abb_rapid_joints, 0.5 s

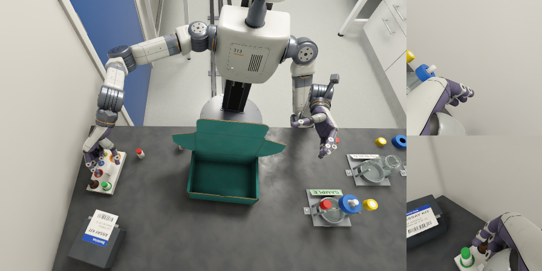R joints 79 62 -58 88 54 -69 89, 696 -415 929, 51 39 -77, 61 -79 1, 35, tips 15 13 124, 15 81 126, 7 44 72, -10 40 64, -21 39 58. L joints 28 17 4 142 18 -73 99, 526 207 1034, 71 -70 8, -70 -71 -7, 96, tips 15 12 123, 21 -106 124, 4 -106 125, -13 -107 122, -28 -104 102. Torso joints 468. Base. Camera 892 -65 1638, -46 -7 -89, -18 98 1
T_ROB_R: MoveAbsJ [79.4,61.8,-57.6,88.3,53.9,-69.1,89.5], vmax, fine, tool0;
T_ROB_R: g_MoveTo 35.0;
T_ROB_R: Set_thumb [15.5,12.8,124.1];
T_ROB_R: Set_index [15.5,81.2,125.7];
T_ROB_R: Set_middle [6.6,44.4,72.4];
T_ROB_R: Set_ring [-10.3,40.4,64.2];
T_ROB_R: Set_little [-21.3,38.7,57.6];
T_ROB_L: MoveAbsJ [28.1,17.1,3.9,142.3,18.1,-72.6,99.4], vmax, fine, tool0;
T_ROB_L: g_MoveTo 96.0;
T_ROB_L: Set_thumb [15.0,12.0,123.1];
T_ROB_L: Set_index [21.1,-105.6,124.2];
T_ROB_L: Set_middle [4.0,-106.2,125.3];
T_ROB_L: Set_ring [-12.6,-106.9,121.5];
T_ROB_L: Set_little [-28.2,-104.4,102.2];
Set_torso [467.5];
Set_base [0.0,0.0,0.0];

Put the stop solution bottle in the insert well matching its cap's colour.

T_ROB_R: MoveAbsJ [74.4,73.0,-55.4,115.5,50.4,-80.1,109.8], vmax, fine, tool0;
T_ROB_R: g_MoveTo 34.8;
T_ROB_R: Set_thumb [15.4,13.0,124.1];
T_ROB_R: Set_index [15.4,81.3,125.7];
T_ROB_R: Set_middle [6.6,43.8,73.8];
T_ROB_R: Set_ring [-10.4,40.0,65.5];
T_ROB_R: Set_little [-21.6,39.3,59.7];
T_ROB_L: MoveAbsJ [28.2,17.1,3.9,142.3,18.0,-72.6,99.4], vmax, fine, tool0;
